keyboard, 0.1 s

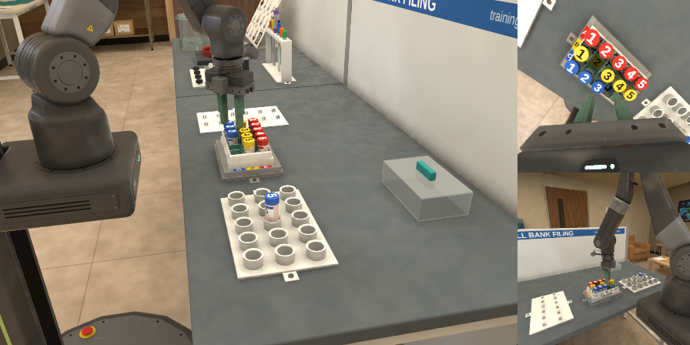R -76 381 1027, 0 100 0, 83 0 -56, 35. Base. Camera 502, -1 46 89, 100 3 0

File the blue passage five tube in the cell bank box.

> d7 r1 s23
